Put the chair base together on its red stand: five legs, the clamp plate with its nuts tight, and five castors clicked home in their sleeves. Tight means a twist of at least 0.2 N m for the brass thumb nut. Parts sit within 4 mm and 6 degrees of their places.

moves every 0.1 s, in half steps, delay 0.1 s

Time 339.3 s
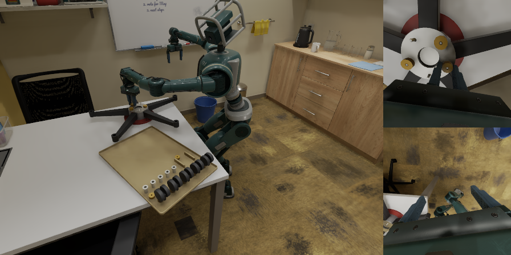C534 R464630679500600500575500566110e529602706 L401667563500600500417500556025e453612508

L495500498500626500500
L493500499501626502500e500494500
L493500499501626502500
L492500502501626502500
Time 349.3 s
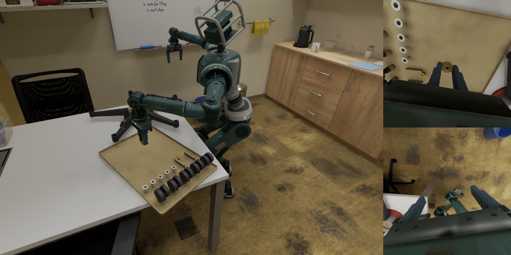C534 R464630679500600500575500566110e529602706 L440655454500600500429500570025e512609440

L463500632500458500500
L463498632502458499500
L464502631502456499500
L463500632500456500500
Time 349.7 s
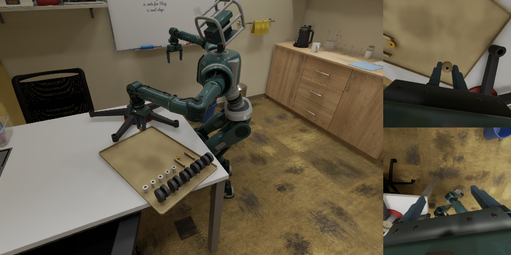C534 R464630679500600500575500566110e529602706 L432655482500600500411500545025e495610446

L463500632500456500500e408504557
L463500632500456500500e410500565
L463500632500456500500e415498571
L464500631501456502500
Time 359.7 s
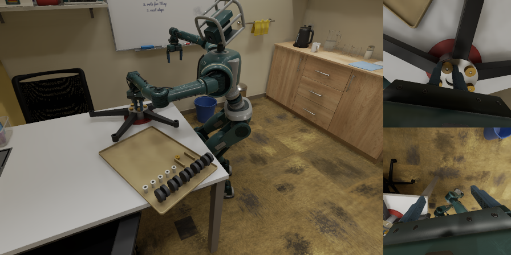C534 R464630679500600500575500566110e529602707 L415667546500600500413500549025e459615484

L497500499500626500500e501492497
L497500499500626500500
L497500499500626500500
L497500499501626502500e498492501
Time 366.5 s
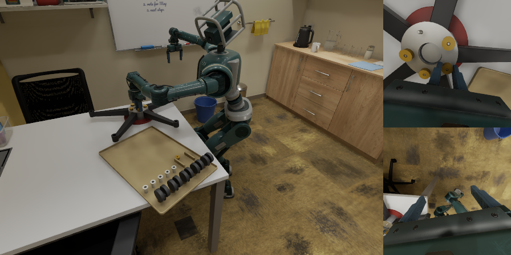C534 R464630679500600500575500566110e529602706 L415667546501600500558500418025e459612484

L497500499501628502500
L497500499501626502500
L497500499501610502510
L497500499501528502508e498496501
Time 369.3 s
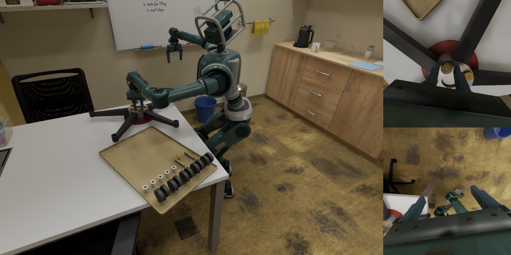C534 R464630679500600500575500566110e529602706 L415667546500600500401500487033e459616484

hold
L500500500500496500500
hold
L500500500500508500474
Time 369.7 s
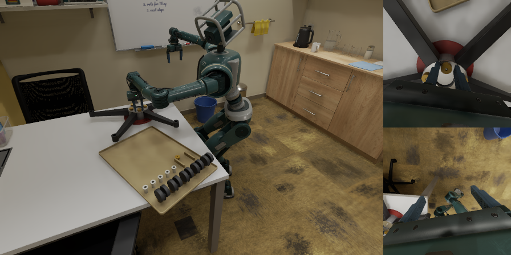C534 R464630679500600500575500566110e529602706 L415667546500600500404500474033e459616484

L500500500500550500500
L500500500500596500500
L497500499500620500500e501490497
L497500499500626500500
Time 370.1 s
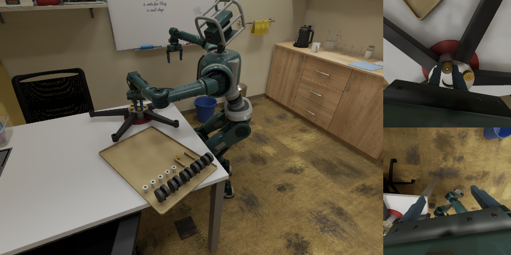C534 R464630679500600500575500566110e529602706 L415667546500600500408500539024e459615484

L497500499500626500500
L497500499500626500500
L497500499500626500500e501490497
L497500499500626500500
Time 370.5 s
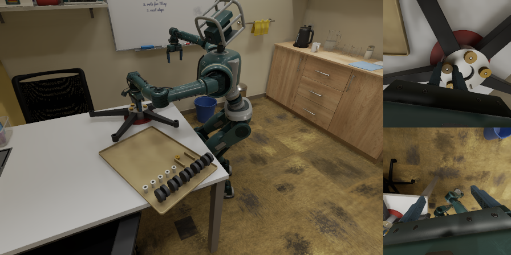C534 R464630679500600500575500566110e529602706 L415667546500600500463500593024e459614484

L497500499500626500500
L497500499500626500500
L497500499500626500500e500496500
L497500499500626500500
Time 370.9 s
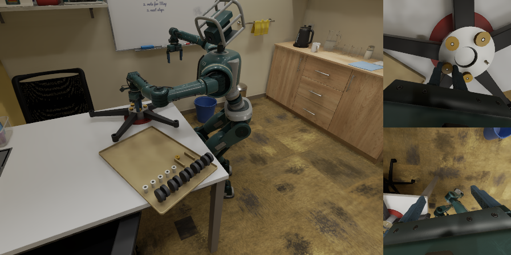C534 R464630679500600500575500566110e529602706 L415667546500600500549500587024e459614484

L497500499501626502500
L497500499501626502500e498492501
L497500499500624500500
L497500499500626500500
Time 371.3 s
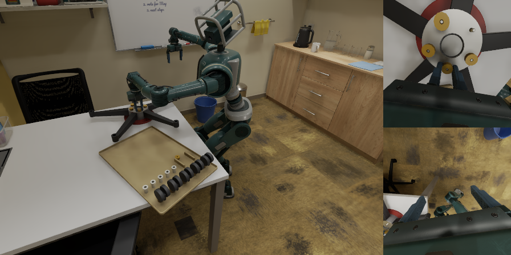C534 R464630679500600500575500566110e529602707 L415667546500600500599500516024e459613484

L497500499500626500500
L497500499500626500500e500496500
L497500499500624500500
L497498499500624500500
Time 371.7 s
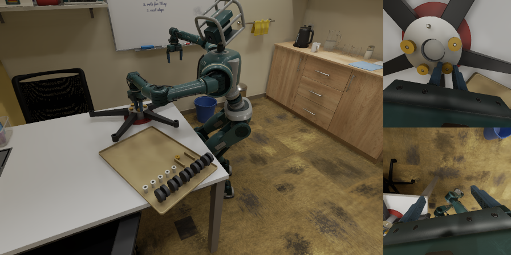C534 R464630679500600500575500566110e529601707 L415668546500600500574500433024e459612484

L497498499500626500500e500496500
L497498499500626500500
L500498500501626502500e498492501
L500498500500620500500
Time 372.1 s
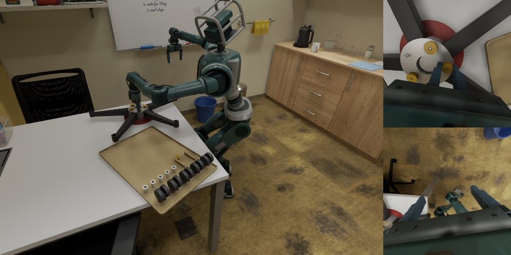C534 R464630679500600500575500566110e529601707 L415667546500600500495500400026e459612484

L502500499500578500500
L499500498500532500500
hold
hold
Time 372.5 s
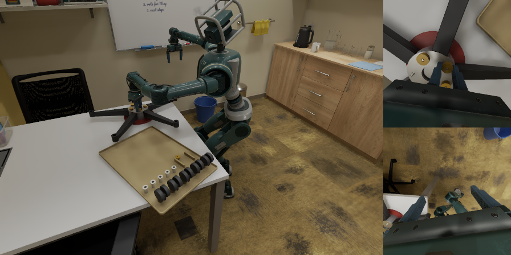C534 R464630679500600500575500566110e529601707 L415667546500600500461500408024e459612484

L501500497500502500512
hold
hold
hold
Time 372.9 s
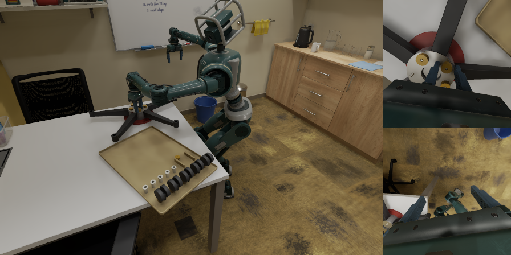C534 R464630679500600500575500566110e529601706 L415667545500600500461500408036e459612484

L500498500
L500488500
L502476499500498500500
L510460488500490500500
L522452468500478500500
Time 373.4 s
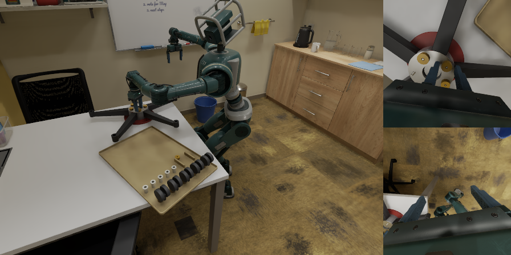C534 R464630679500600500575500566110e529601707 L415664545500600500462500408036e460610483

L543464439500460500500
Re500502500 L560488415500444500500e554492413
L571506398499432498500e574498399
L576516391501426497500e585504399
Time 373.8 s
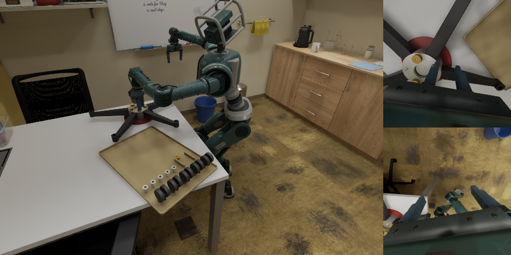C534 R464630679500600500575500566110e529602706 L425658531499600500493500400036e470608466

L580522389501424497500
L580524389499424498500
L580524389499424498500
L578524390501424497500
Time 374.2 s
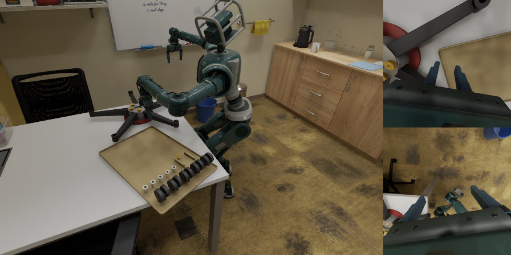C534 R464630679500600500575500566110e529602706 L441662508499600500545500411036e492610448

L578524390501424497500
L580522389499426498500
L580522389499426498500
L578522390500426500500
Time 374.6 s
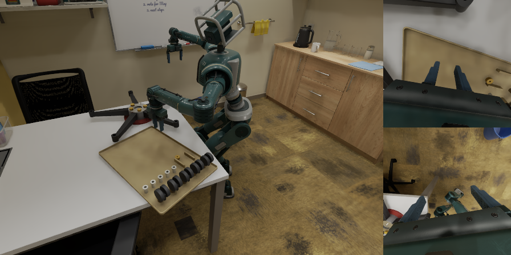C534 R464630679500600500575500566110e529602706 L457667485500600500585500447036e521608439

L578522390500426500500e632490499
L576522391499426498500e620492510
L567528404501434497500e598492515
L555536420499446498500e571490515
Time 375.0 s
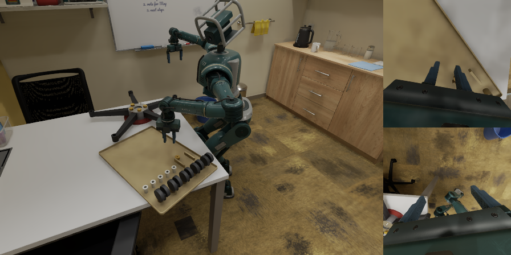C534 R464630679500600500575500566110e529602706 L473671462500600500600500498036e547606440

L536534448500466500500
L520526474500482500500
L507514492
L501506497
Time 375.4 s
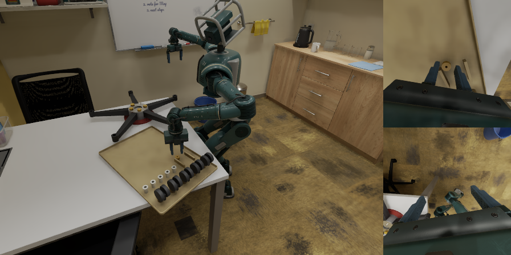C534 R464630679500600500575500566110e529602706 L479677452500600501598500521036e552605441

hold
hold
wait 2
L499510494
L499520489
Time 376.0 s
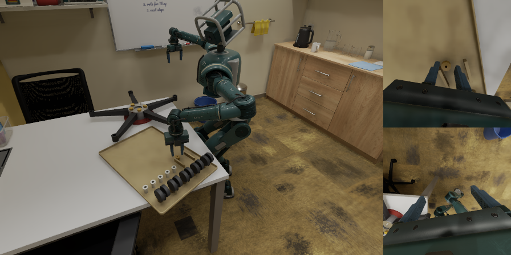C534 R464630679500600500575500566110e529602706 L479678452500600500598500520036e552605441

L500526491
L500524496
L499516498
hold
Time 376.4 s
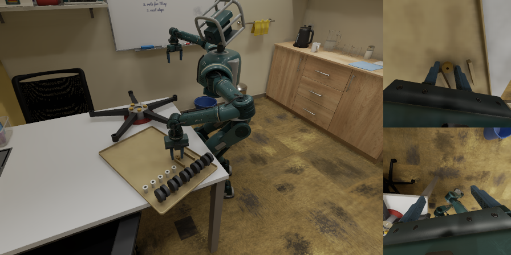C534 R464630679500600500575500566110e529602706 L479683450500600501598500520036e551605441

hold
L500500500500500500484
hold
hold
